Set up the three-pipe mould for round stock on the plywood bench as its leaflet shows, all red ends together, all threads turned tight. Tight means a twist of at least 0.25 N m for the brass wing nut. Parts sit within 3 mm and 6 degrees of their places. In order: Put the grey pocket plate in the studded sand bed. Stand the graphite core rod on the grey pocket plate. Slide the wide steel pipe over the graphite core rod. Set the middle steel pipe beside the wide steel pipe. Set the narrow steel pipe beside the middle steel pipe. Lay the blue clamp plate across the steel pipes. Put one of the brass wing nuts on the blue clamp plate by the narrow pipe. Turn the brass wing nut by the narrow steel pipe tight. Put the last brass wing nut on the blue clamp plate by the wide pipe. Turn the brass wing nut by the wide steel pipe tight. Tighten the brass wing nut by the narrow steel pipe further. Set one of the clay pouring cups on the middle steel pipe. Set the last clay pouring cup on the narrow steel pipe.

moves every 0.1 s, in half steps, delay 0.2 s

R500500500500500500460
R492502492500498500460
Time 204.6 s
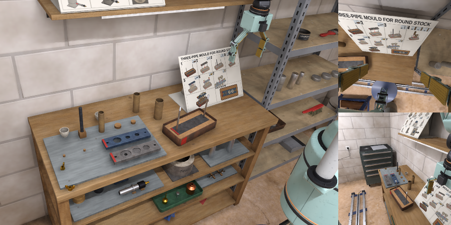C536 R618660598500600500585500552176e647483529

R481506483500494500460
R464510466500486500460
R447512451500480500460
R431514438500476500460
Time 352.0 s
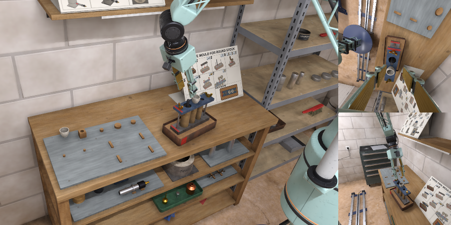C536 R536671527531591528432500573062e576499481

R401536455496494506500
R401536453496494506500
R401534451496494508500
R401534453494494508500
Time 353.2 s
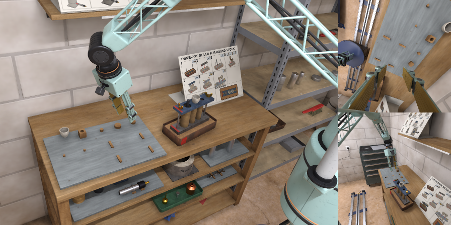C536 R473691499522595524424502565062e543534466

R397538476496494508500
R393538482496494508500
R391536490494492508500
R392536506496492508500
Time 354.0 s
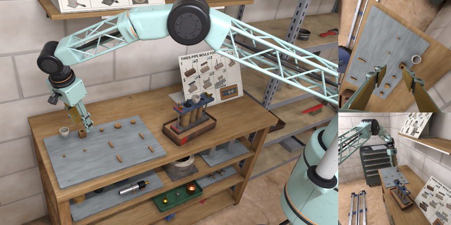C536 R430704495517597519419503559062e524579466

R443520519500496508500
R453518519
R459514516500498506500
R467516514500498504500
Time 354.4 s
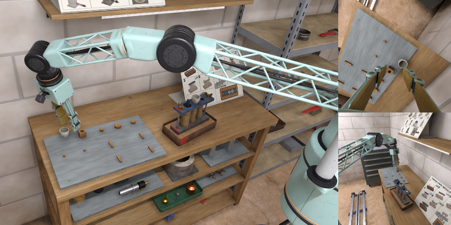C536 R418707499514597518418501557062e520602468

R481510511
R490508505
hold
hold
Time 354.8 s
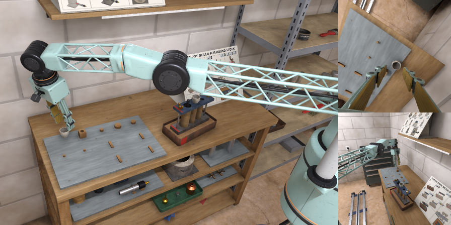C536 R413709501512598518417500556062e520622469

hold
hold
R500500500500498500500
R498500500500494500500
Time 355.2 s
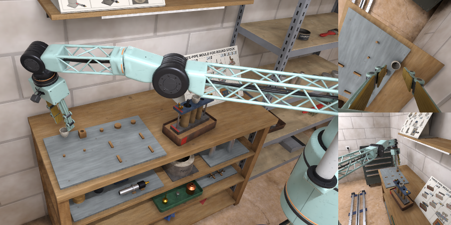C536 R413710501512598518417500556062e520622469

R496500500500488500500
R496500500500482500500
R496498500500476500500
R496498498500474500500
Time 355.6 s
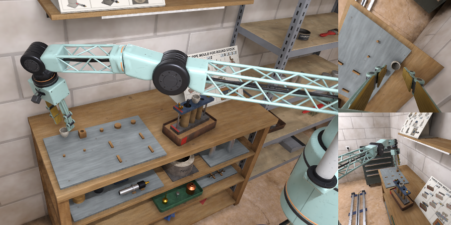C536 R413710501511597519413500549062e520615469

R494500498500478502500
R496498500500484502500
R498496500500490502500
R498500500
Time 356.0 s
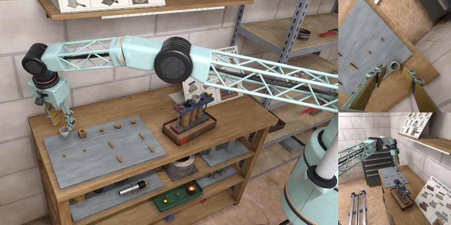C536 R412710501508597521406501535062e520605468

hold
hold
hold
R500512500
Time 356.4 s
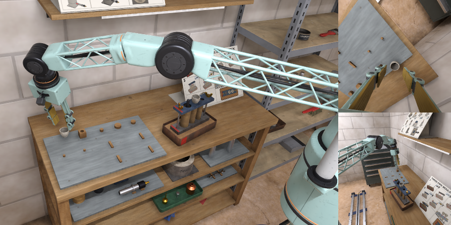C536 R412710501507597521406500533062e520603468

R500526500
R500540500498500500500
R500540500
R500532500
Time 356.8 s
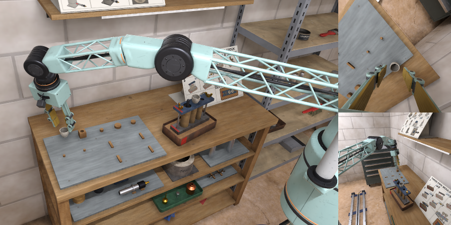C536 R412715501508598521406500533062e520606468

R500524500
R498510500
hold
hold
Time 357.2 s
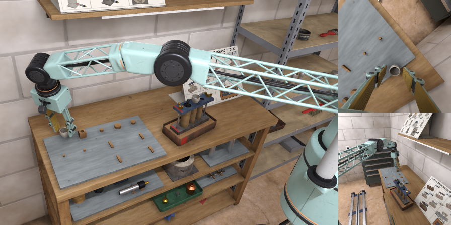C536 R412720501508598520406500533062e520610468

R500500500500500500460
R500500500500500500460
R500500500500500500460
R500498500500500500460
R500500500500500500460
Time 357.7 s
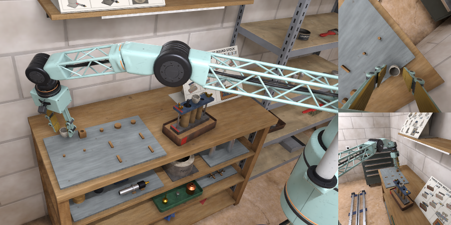C536 R412720501507598520406500533056e520610468

R500500500500500500490
R500500500500500500490
R500500500500500500490
hold
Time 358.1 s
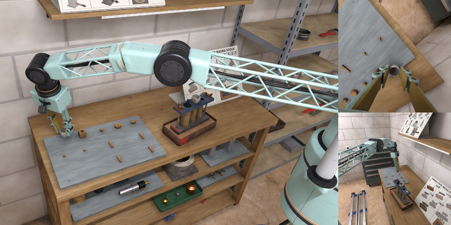C536 R412720501507598520406500533039e520610468

hold
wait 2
R500484500
R502468500
R516450497
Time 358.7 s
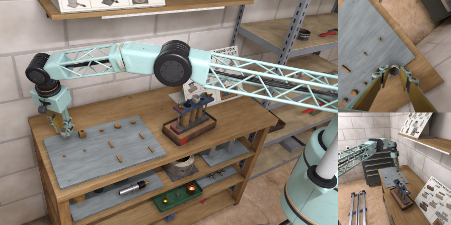C536 R412719501507598520406500533039e520609468

R532448496
R548448495500502500500
R562458493
R574466492498504498500
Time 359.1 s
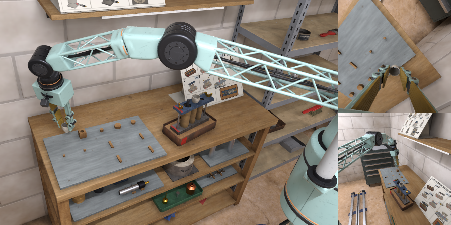C536 R418709500506598521406499533039e523587467

R586468495498506496500
R596466501
R603466508498506494500
R605466516498506494500
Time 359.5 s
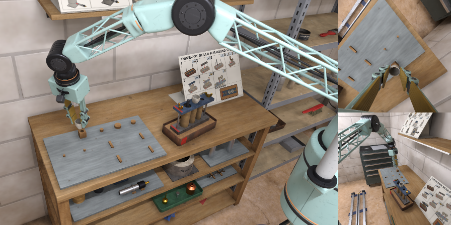C536 R435702499505598521406497535038e531559467

R603466524498506494500
R602468529498506494500
R600466531498508494500
R598468533
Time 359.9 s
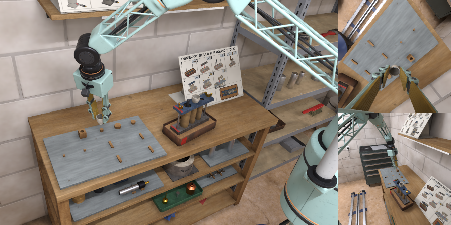C536 R458695503506598521408497538038e542537470

R598468535500506494500
R598468537500508494500
R598468537
R596468539500506494500
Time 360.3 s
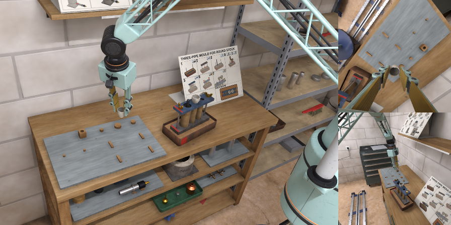C536 R479688510507598520409498542038e554521475

R596468539500506494500
R594468539500506494500
R596468541500506494500
R596468541500506494500
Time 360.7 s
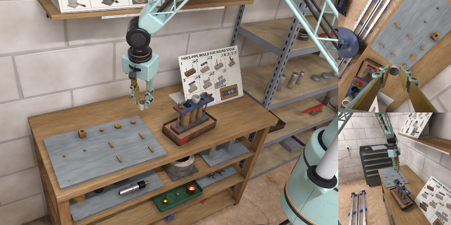C536 R500682518508598519411498545038e566509480

R596468541500506496500
R596468541500506496500
R596468541500506496500
R596468541500508494500
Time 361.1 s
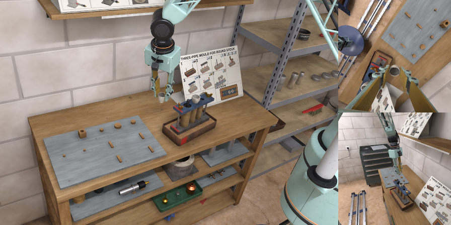C536 R520675526508598519413498549038e580498485

R596468541
R594470541502506496500
R596474541502506496500
R598476541502506496500
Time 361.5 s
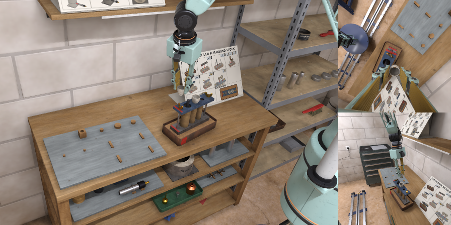C536 R541668534509598518415499552038e594488489

R590494539500506496500
R580518536
R551544525502504494500
R521556513
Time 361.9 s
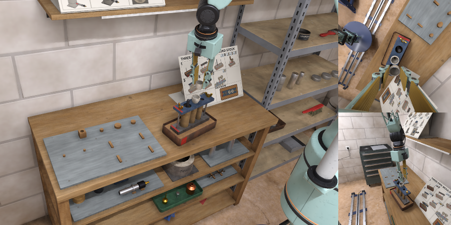C536 R561667542510598517417499555038e604483495

R500550504
R496536502
R498518500
hold
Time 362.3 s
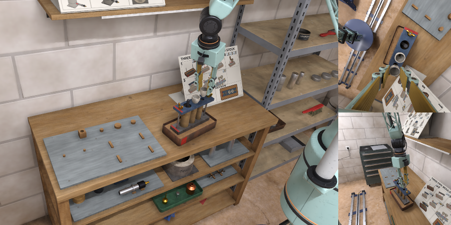C536 R564677543513597518417501556038e598489499

hold
hold
R498506504500500502500
R498514504
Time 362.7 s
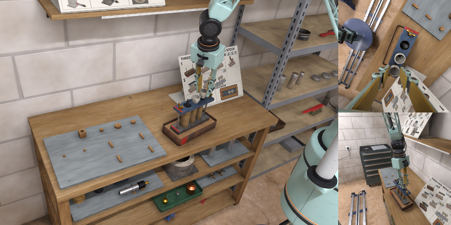C536 R563678543513598518417500556038e598490500

R498516502
R500514500
R500512500
R500512500
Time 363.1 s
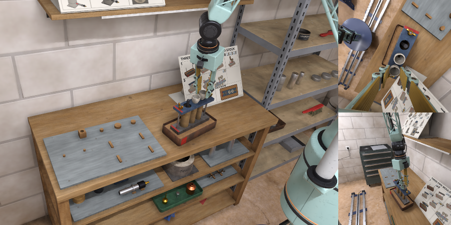C536 R563681544512598518417500556038e596491501

R500508500
hold
hold
hold
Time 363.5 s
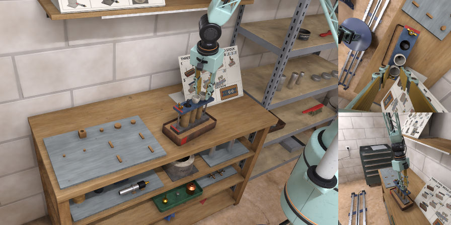C536 R563682544512598518417499556038e595492502

R500502502500500500513
hold
hold
hold
hold
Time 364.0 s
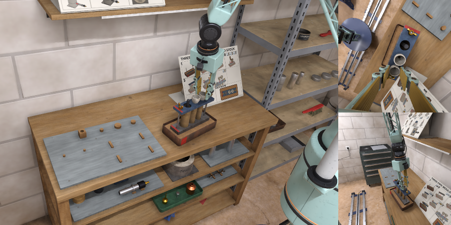C536 R563682544512598518417500556043e595492502

hold
hold
hold
R500484498
R500462498500500500540
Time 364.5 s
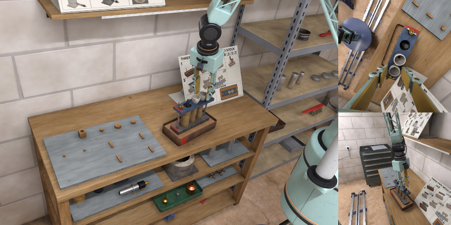C536 R563682544512598518417500556052e595492502

R506436494500500500540
R513420489500500500540
R529414476500500500540
R542418466498500498534
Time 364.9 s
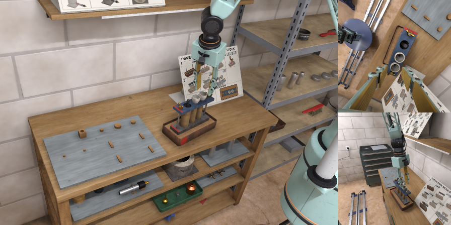C536 R565670543511598519417499556066e603485496

R542434464498500498500
R534448470
R525464479
R515476487
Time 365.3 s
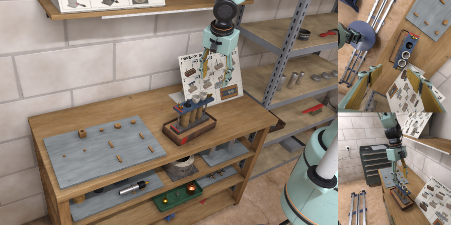C536 R573656536510598519417498556100e618474486

R508490494
hold
hold
hold
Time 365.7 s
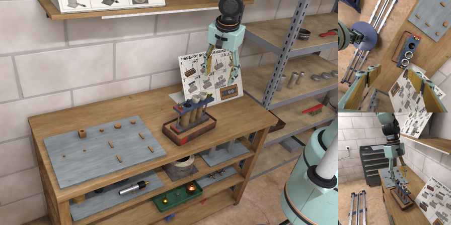C536 R575652534511598518417499556100e622472483

hold
hold
hold
hold
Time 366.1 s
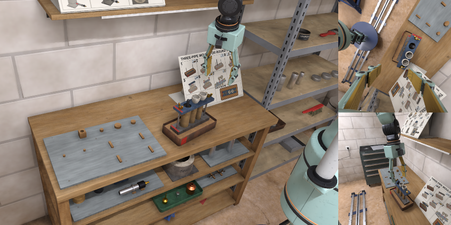C536 R575652534512598518417500556100e621472484

hold
hold
hold
hold
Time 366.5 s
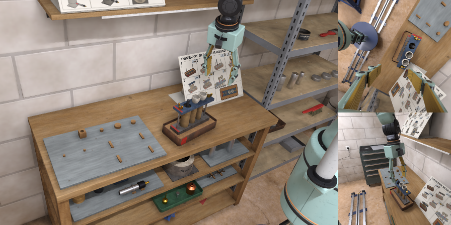C536 R575652534512598518417500556100e621472484

hold
hold
hold
hold
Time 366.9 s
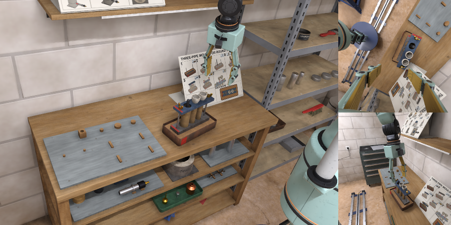C536 R575652534512598518417500556100e621472484

done
